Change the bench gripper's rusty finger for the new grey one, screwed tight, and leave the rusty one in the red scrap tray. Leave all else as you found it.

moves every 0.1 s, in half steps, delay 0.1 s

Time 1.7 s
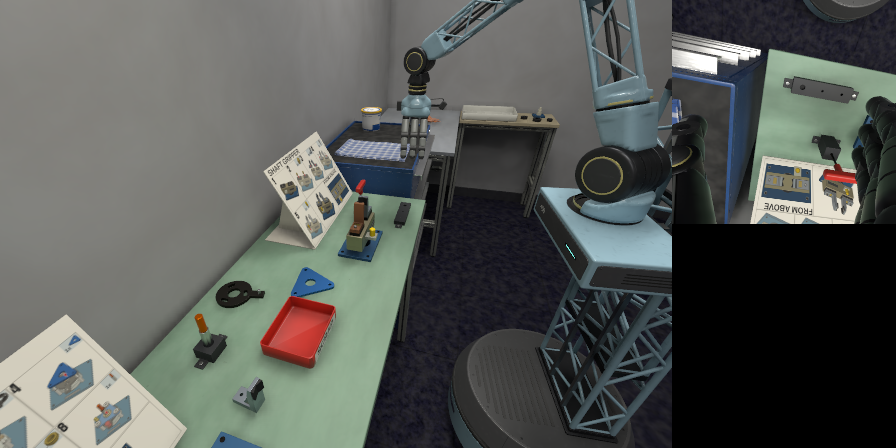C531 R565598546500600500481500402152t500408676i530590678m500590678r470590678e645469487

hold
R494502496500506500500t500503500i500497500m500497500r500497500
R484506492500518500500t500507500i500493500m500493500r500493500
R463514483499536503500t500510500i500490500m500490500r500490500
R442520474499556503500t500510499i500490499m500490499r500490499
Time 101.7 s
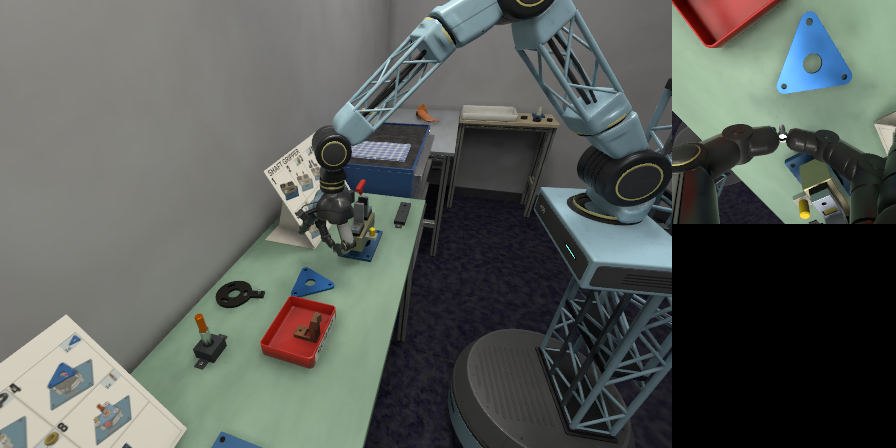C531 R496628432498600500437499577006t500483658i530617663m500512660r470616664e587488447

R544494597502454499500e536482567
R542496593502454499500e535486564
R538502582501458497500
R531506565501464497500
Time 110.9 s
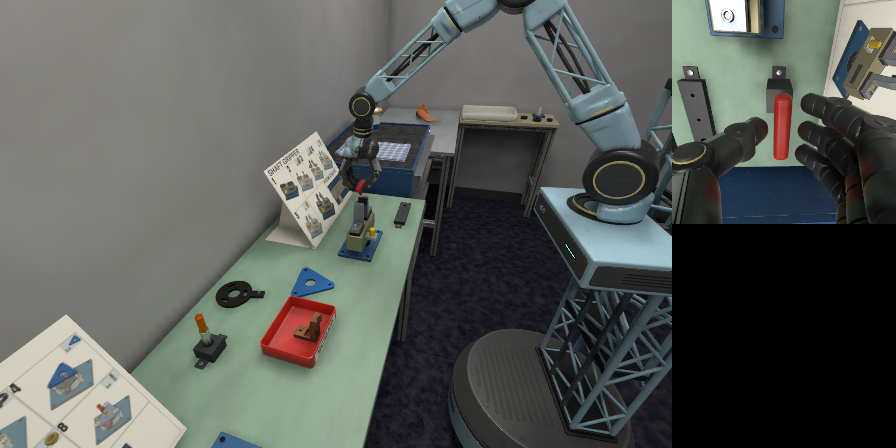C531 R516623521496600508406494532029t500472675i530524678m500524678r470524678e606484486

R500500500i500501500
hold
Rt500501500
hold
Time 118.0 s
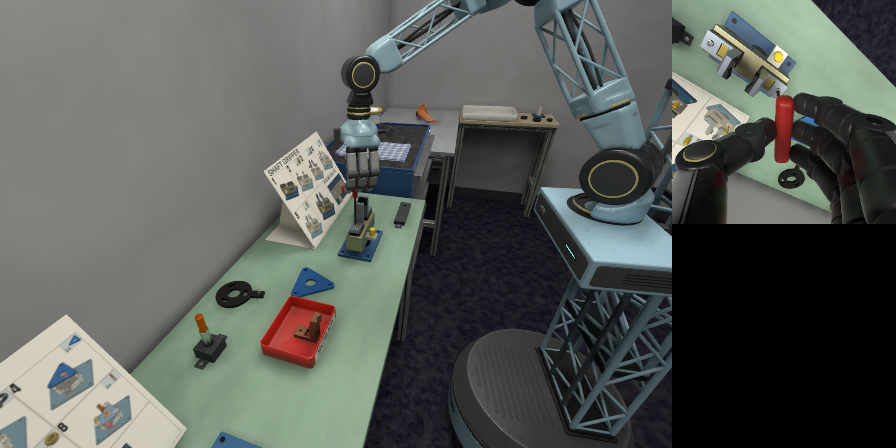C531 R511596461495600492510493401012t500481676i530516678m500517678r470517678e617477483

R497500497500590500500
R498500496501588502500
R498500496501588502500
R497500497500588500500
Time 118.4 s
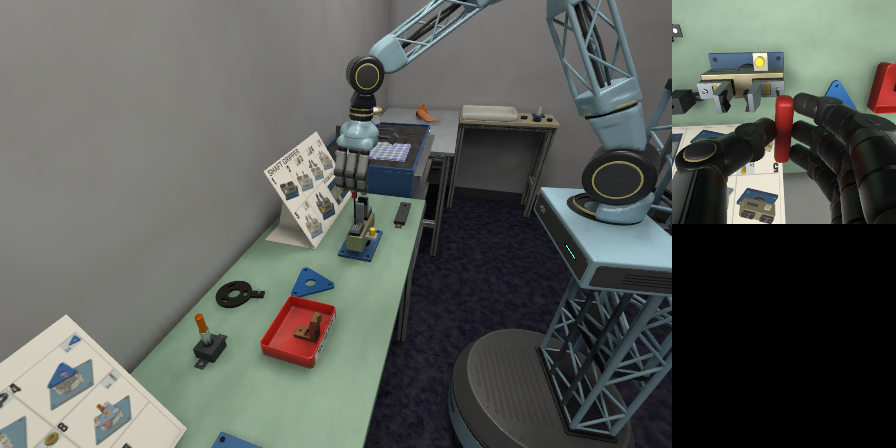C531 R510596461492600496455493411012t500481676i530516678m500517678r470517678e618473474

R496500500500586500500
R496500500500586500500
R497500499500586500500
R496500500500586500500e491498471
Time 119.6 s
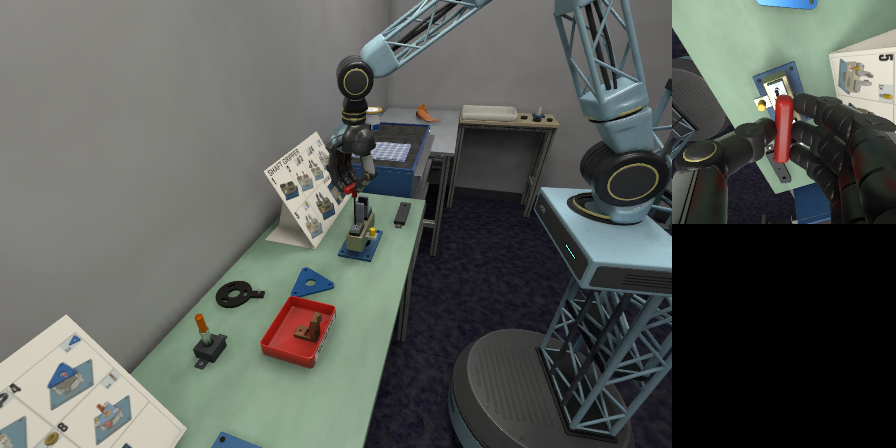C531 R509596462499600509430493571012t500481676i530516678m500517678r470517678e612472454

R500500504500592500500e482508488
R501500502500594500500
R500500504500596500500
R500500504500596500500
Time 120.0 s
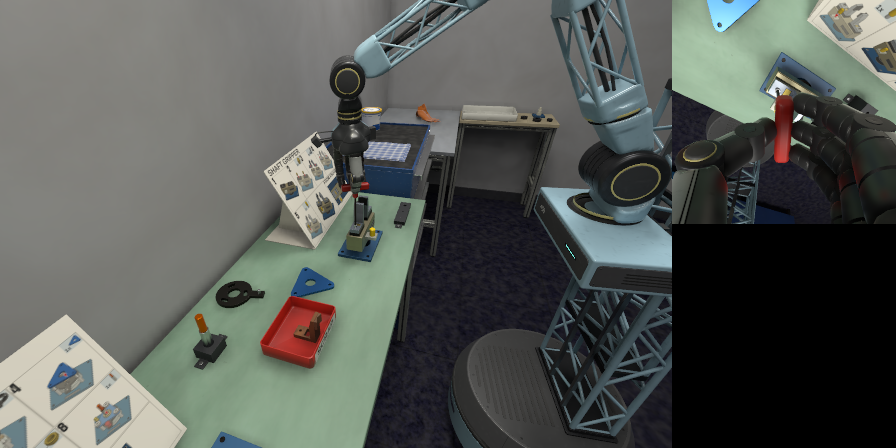C531 R509596463506600507498493600012t500481676i530516678m500517678r470517678e607474450

R502500504500598500500
R503500503500600500500
R503500503500602500500
R503500501500602500500
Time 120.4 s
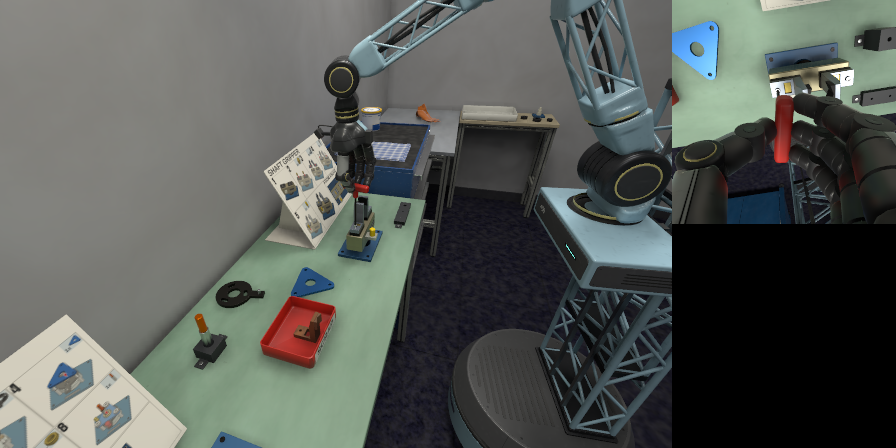C531 R509596463509600501565493576012t500481676i530516678m500517678r470517678e605475446

R504500500500602500500
R504500500500602500500e503498490
R503500501500588500500
R503500501500568500500
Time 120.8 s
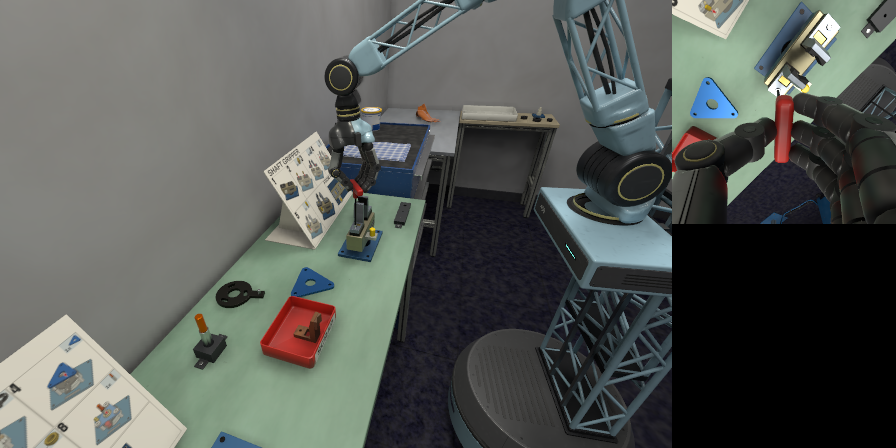C531 R510596463508600496597493522012t500481676i530516678m500517678r470517678e605475444

R502500499500542500500
hold
hold
hold
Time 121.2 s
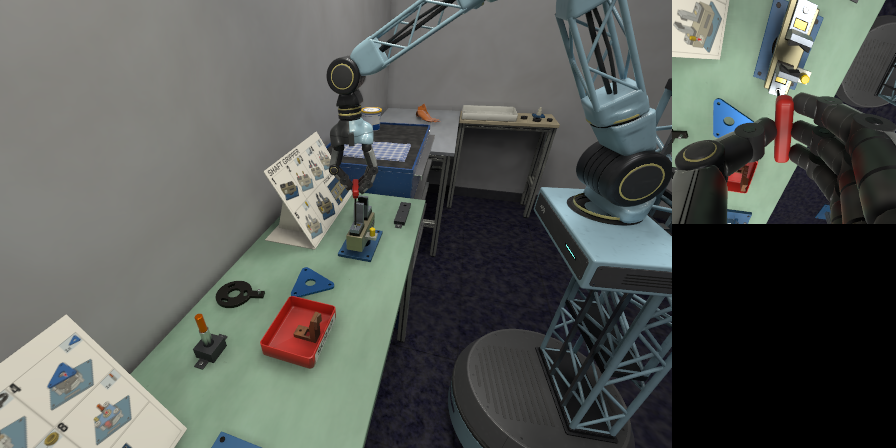C531 R510596463507600494600493497012t500481676i530516678m500517678r470517678e606474443

R500490500500492500500
R500482500500480500500
R498484501500466500500
R498492501500450500500
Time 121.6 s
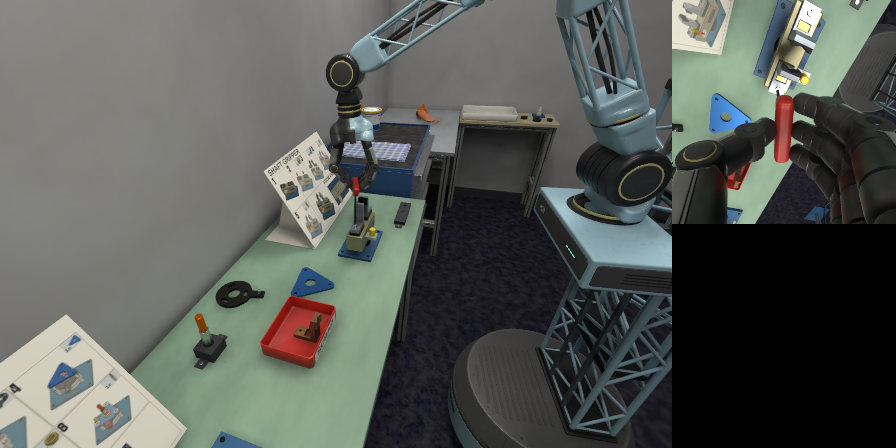C531 R510593463508600495599493510012t500481676i530516678m500517678r470517678e606474443

R496500500500430500500
R497500499500412500500
R497500499500404500500
R497500499500402500500
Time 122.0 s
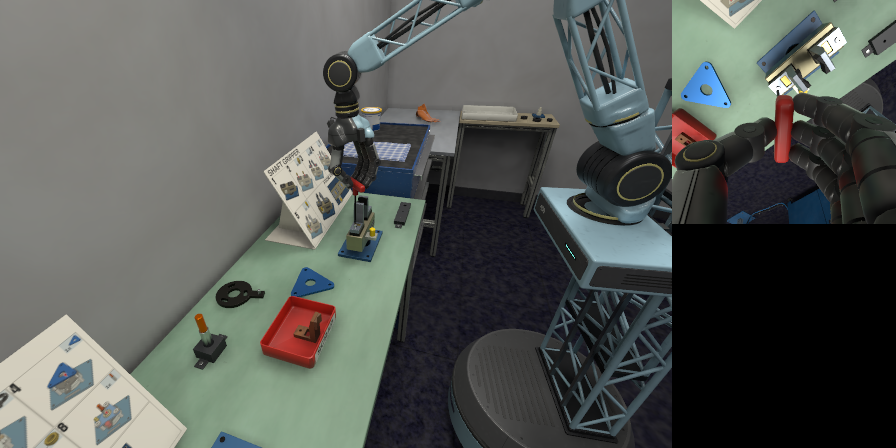C531 R509593463509600499582493556012t500481676i530516678m500517678r470517678e606474445

R498500496500402500500
R498498496500402500500
R498498496500402500500e513494521
R499500498500402500500
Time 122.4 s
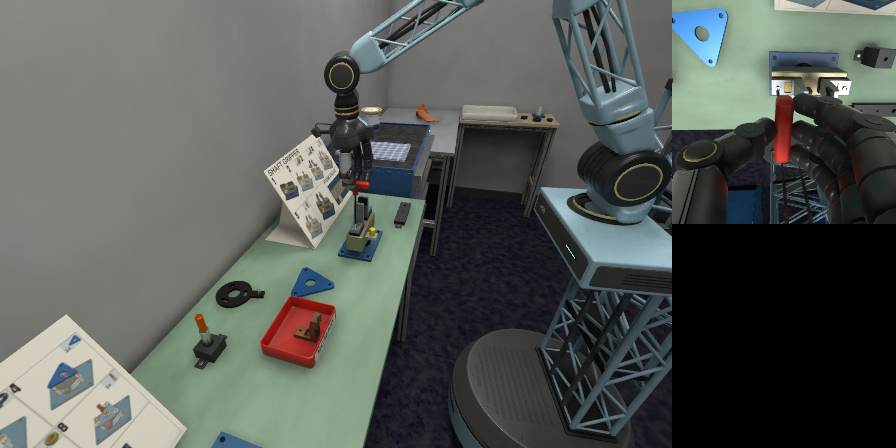C531 R509593462508600506517493598012t500481676i530516678m500517678r470517678e607474448

R501500497500402500500
R500498496500404500500
R502498495500404500500
R501500497500406500500
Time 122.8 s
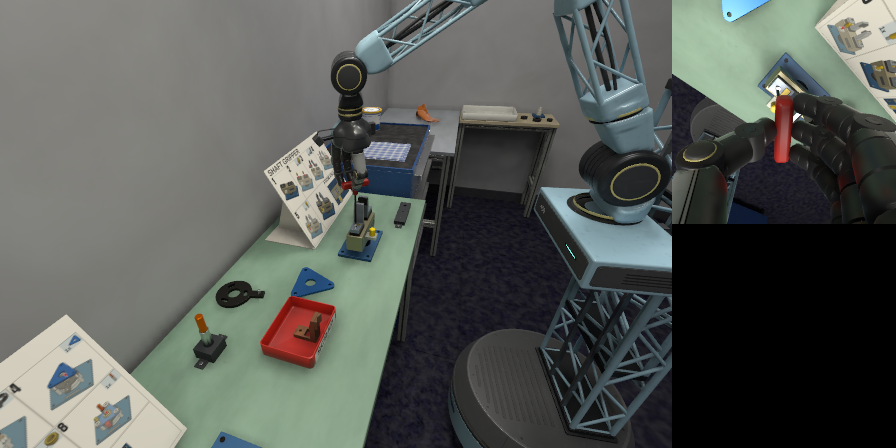C531 R509593462503600509457493590012t500481676i530516678m500517678r470517678e610473451

R503500497498408501500
R503500497500412500500
R504498498500414500500t500521491i500486494m500488495r500486494
R504500498500414500500
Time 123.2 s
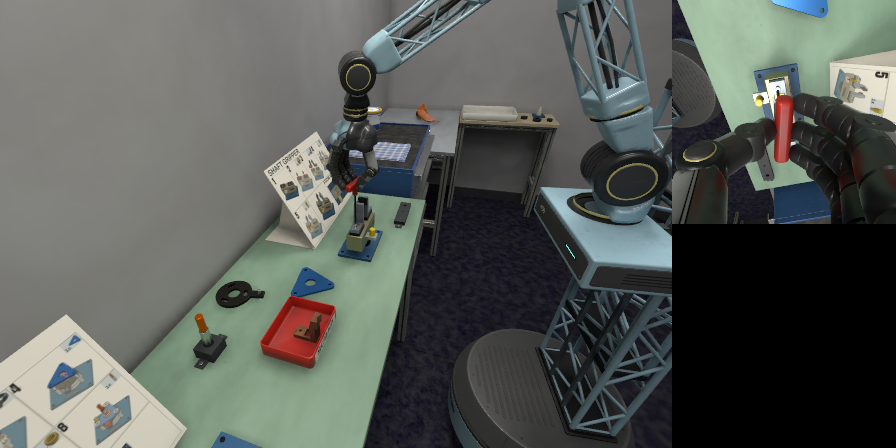C531 R509593461496600508408493538012t500481676i530516678m500517678r470517678e614471455

R503500501500414500500
R503498501500416500500e515498533
R504500500500416500500
R504500500498416501500
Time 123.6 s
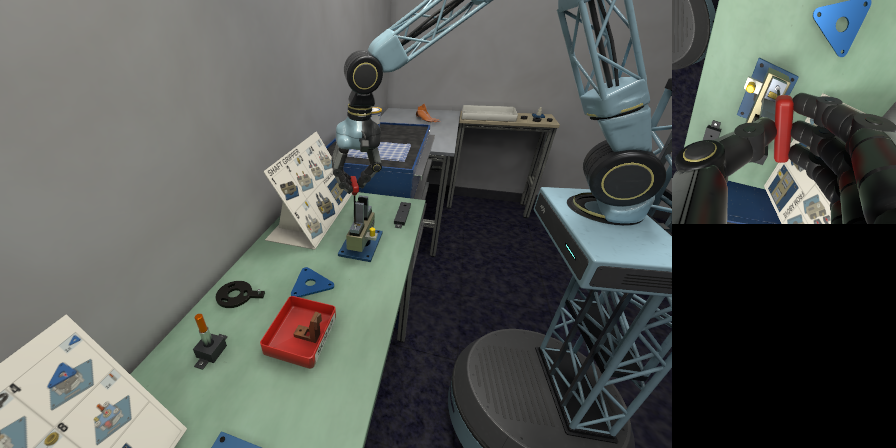C531 R510593461492600505401493485012t500481676i530516678m500516677r470516678e617470459

R503500501500416500500
R503500501500418500500
R503500503499418498500
R503500503499416498500
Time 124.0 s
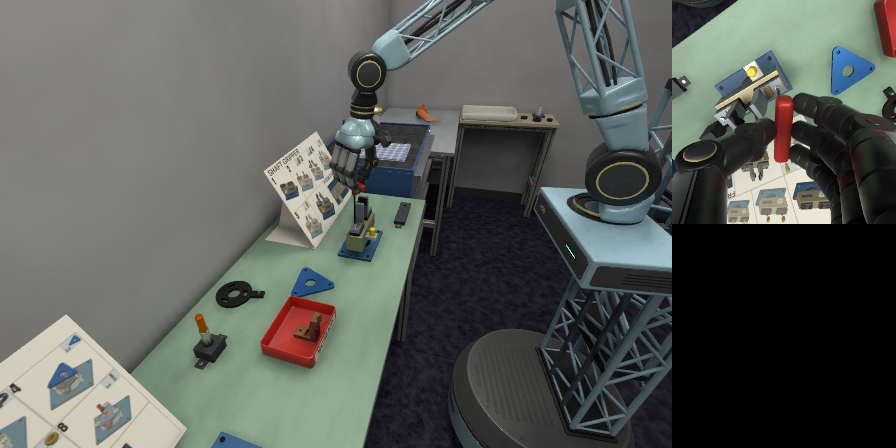C531 R510593461491600499433493426012t500481676i530516678m500516677r470516678e619471468

R502500504500414500500
R502500504500414500500
R502500504500412500500e496520554
R500500504500410500500
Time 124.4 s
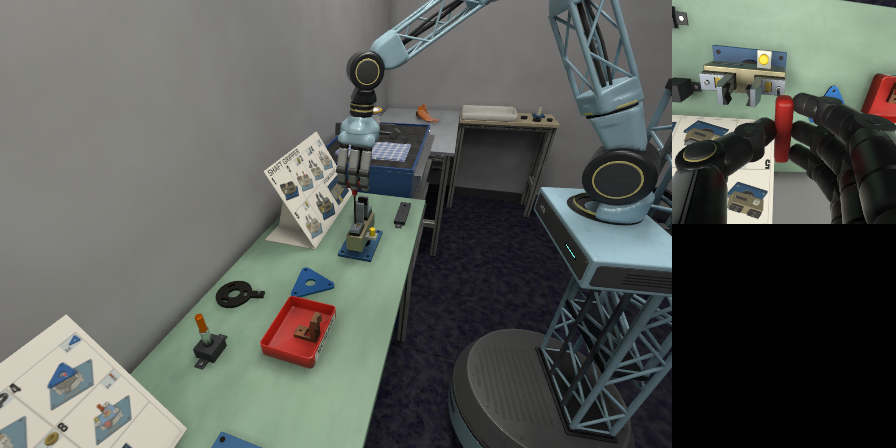C531 R511593461493600495481493402012t500481676i530516678m500516677r470516678e619473474

R500500504500410500500
R501500502499408498500
R499500503499406498500
R498502505500404500500
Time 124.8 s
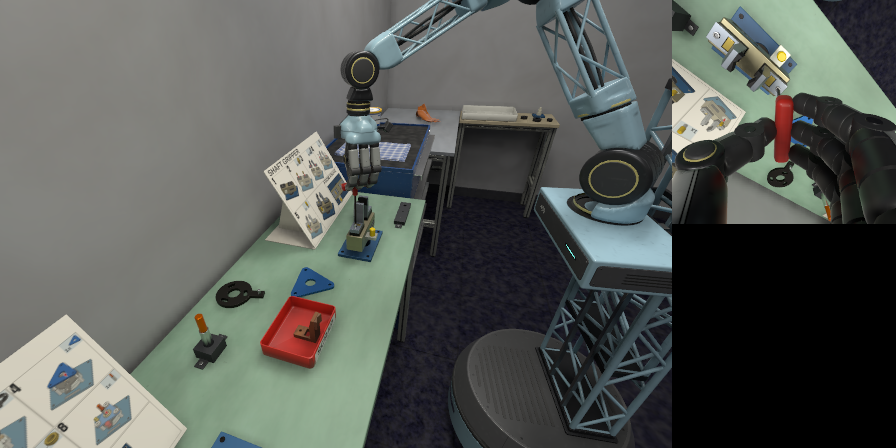C531 R511593462499600491553493415012t500481676i530516678m500516677r470516678e617479488

R497500503500402500500
R496500502500400500500
R496502502500398500500
R496502502500412500500
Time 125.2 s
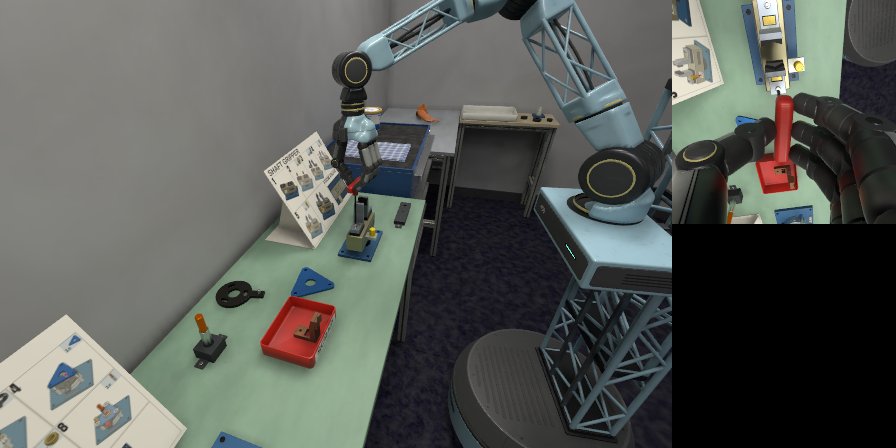C531 R510593463505600492596493471012t500481676i530516678m500516677r470516678e613487498

R498500501500432500500
R497500499500458500500
hold
hold
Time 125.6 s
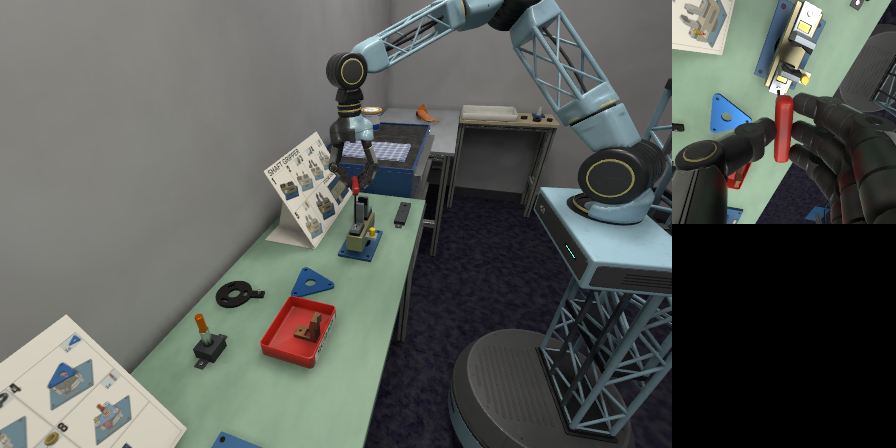C531 R510593463507600494600493505012t500481676i530516678m500516677r470516678e611490501

hold
R502502499500500500500
R502504499
R502506499e496508506
R500506500
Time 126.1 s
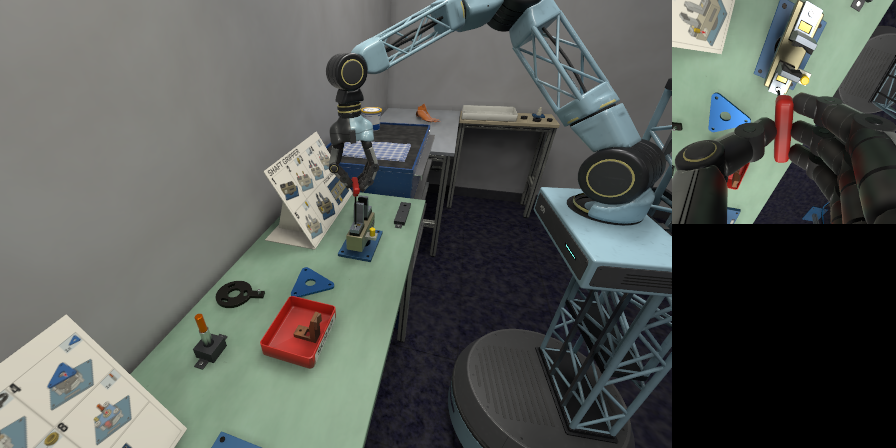C531 R510594463507600494600493505012t500481676i530516678m500516677r470516678e610491501

R500508500
R500508500
R500510500
hold
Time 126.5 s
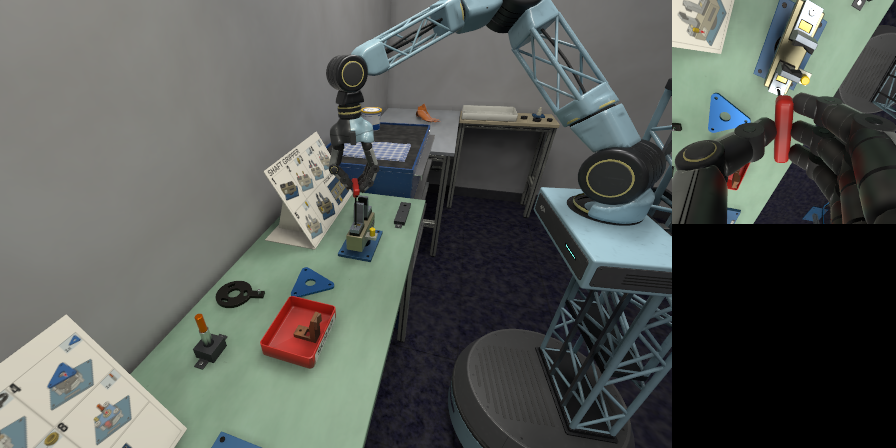C531 R510595463507600494600494505012t500481676i530516678m500516677r470516677e610492502

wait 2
R500500500
R500494500
R500492500
R502490499
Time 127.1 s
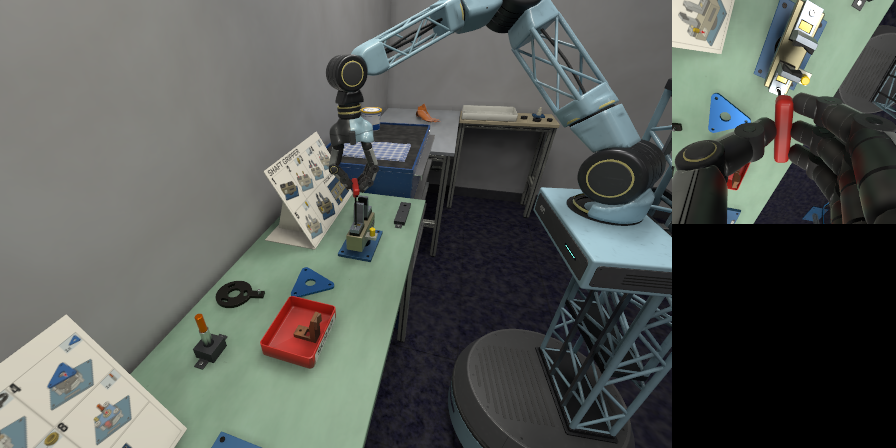C531 R510594463507600494600493505012t500481676i530516678m500516677r470516677e610491502

hold
hold
hold
R497502499
R496506500
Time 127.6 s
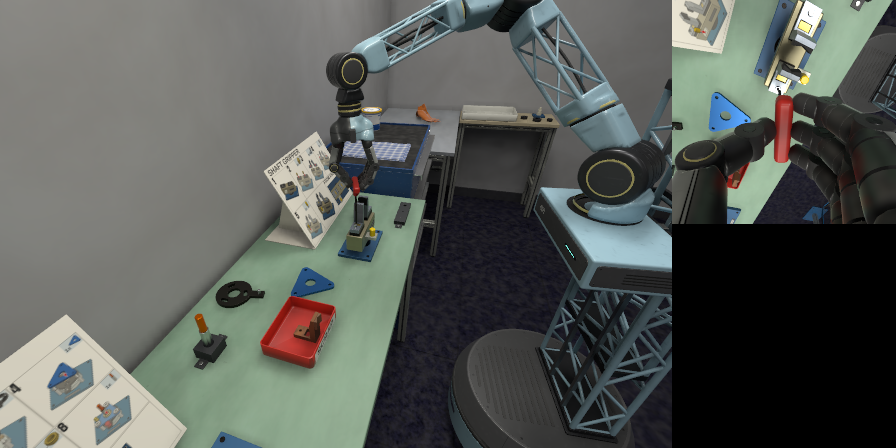C531 R510593463507600494600493505012t500481676i530516678m500516677r470516677e610491502

R496508500
R498506501
R500506500
R500508500
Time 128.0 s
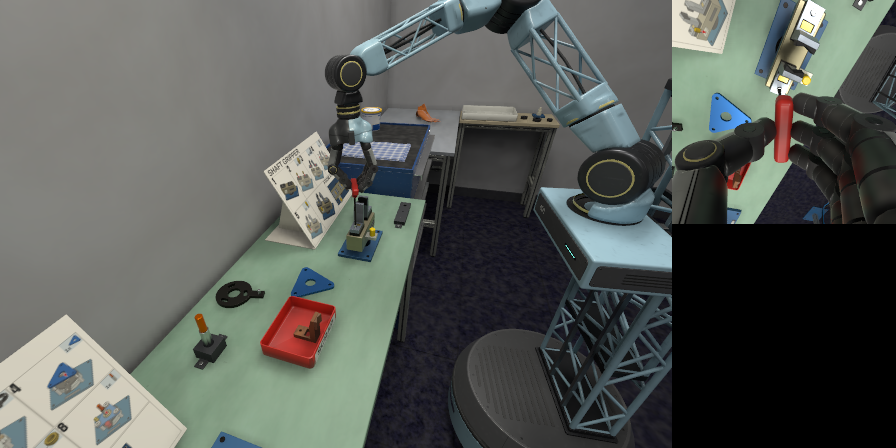C531 R509595463507600494600493505012t500481676i530516678m500516677r470516677e609492502

R500508500
hold
hold
R500504500500522500500
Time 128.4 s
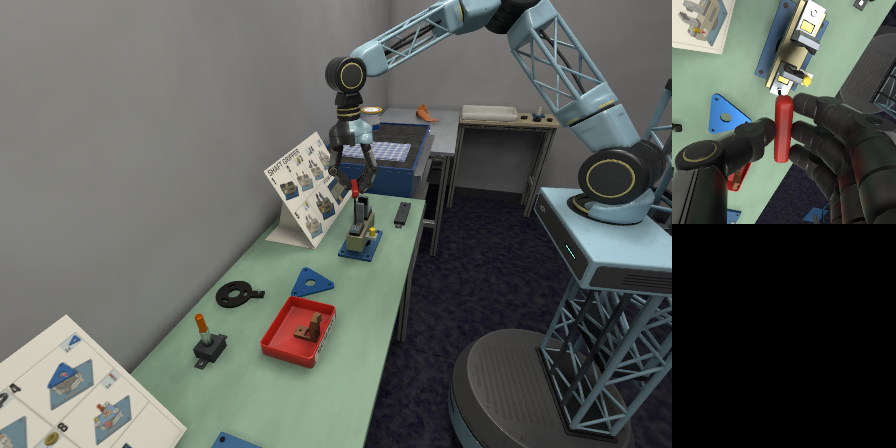C531 R509596463507600494600493505012t500481676i530516678m500516677r470516677e609492502

R502502499500546500500
R504502500500572500500
R504502500500590500500
R504502500500600500500
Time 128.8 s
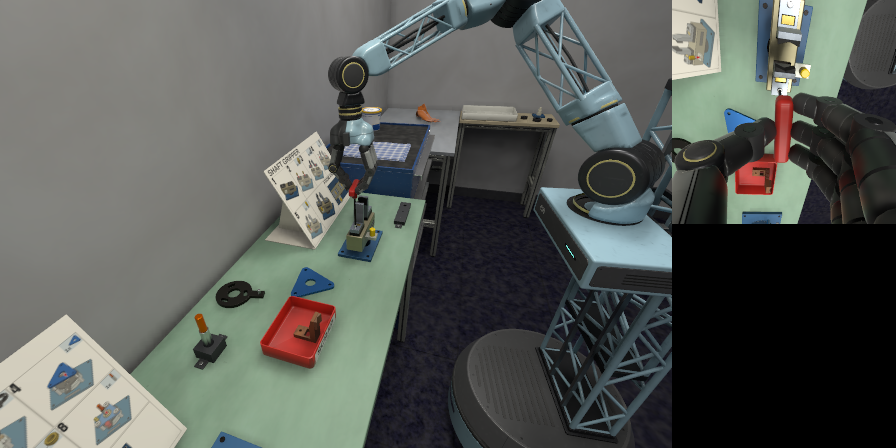C531 R510596463504600492591493460012t500481676i530516677m500516677r470516677e612487497

R504502498500600500500
R504502498500600500500
R504502498500598500500
R503502497500596500500
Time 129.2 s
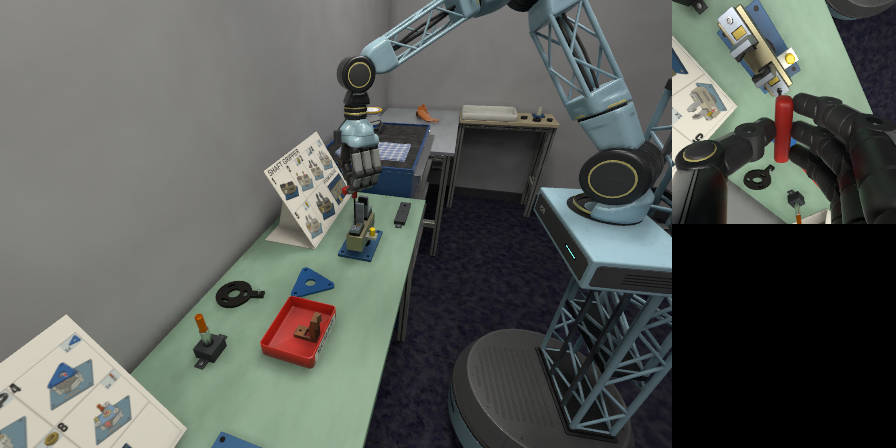C531 R510596462499600492549493413012t500481676i530516677m500516677r470516677e615481489

R503502497500592500500
R502502495500592500500
R500502496500590500500
R500502496500588500500
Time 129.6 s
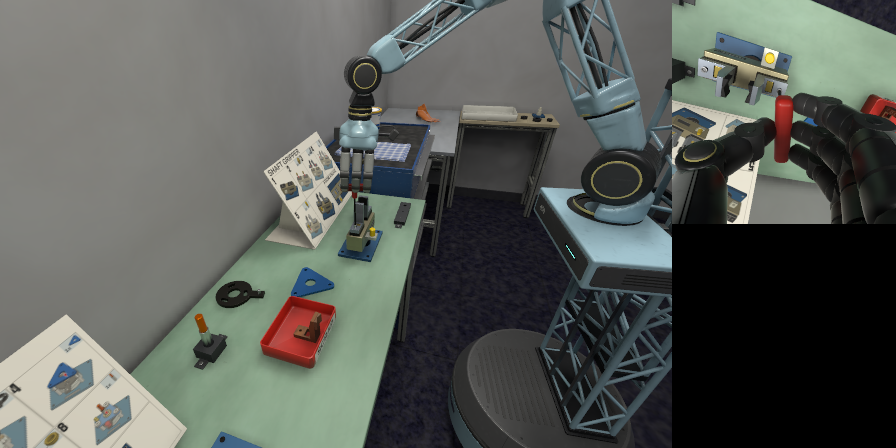C531 R511596462493600495477493403012t500481676i530516677m500516677r470516677e618474475

R500502496500588500500
R498500496501586502500
R498502496500584500500e497492467
R498502496500584500500
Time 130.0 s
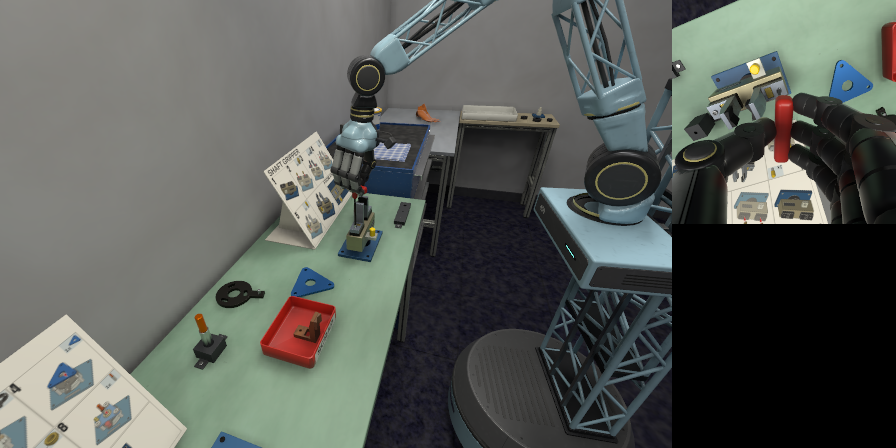C531 R510596461492600500424494435012t500481676i530516678m500516677r470516677e618471466

R497500499500584500500
R497500497502584499500
R497500497502584499500
R497500499500586500500
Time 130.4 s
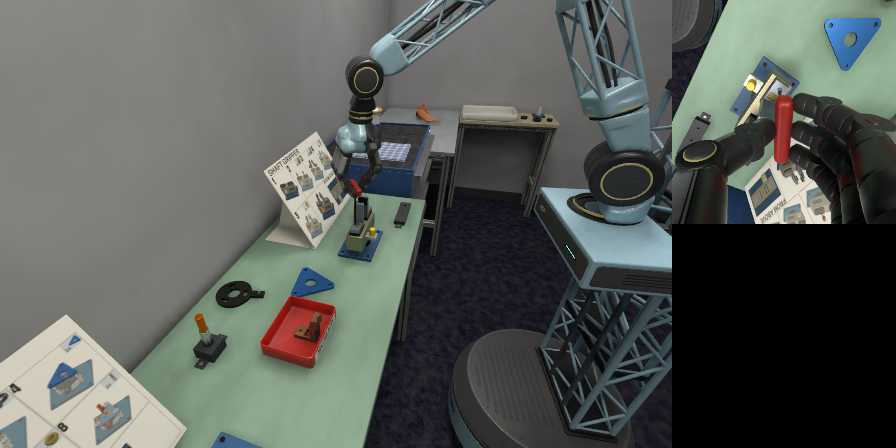C531 R510596461493600505402494482012t500481676i530516677m500516677r470516677e616471461

R496500500501586502500
R496500500501586502500
R496500500500588500500
R498500501500590500500
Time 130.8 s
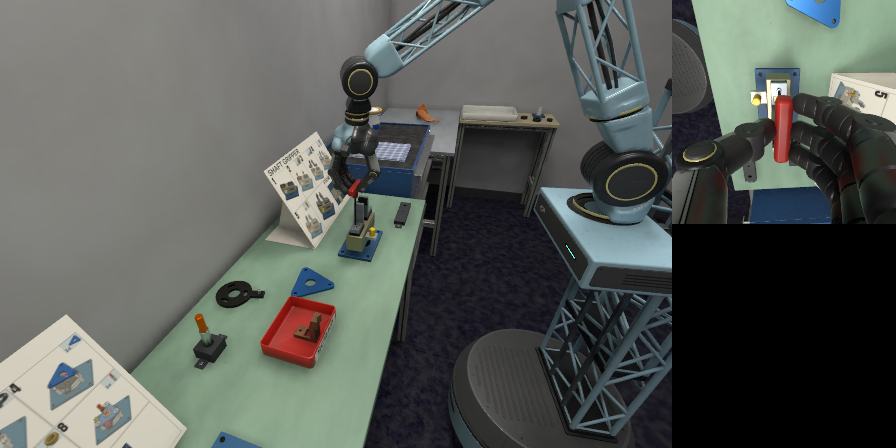C531 R509596461497600508410494543012t500481676i530516678m500516677r470516677e613471455

R497500503500590500500e481506484
R499500503500592500500
R497500503500594500500
R496500502502594499500
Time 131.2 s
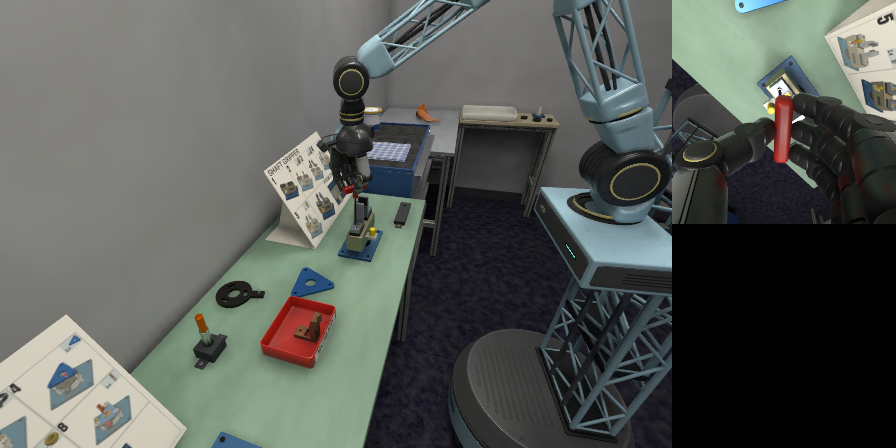C531 R509596461503600508456494589012t500481676i530516677m500516677r470516677e610473451

R499500503502596499500
R500500504501596502500
R502500506501598502500
R502500504500598500500
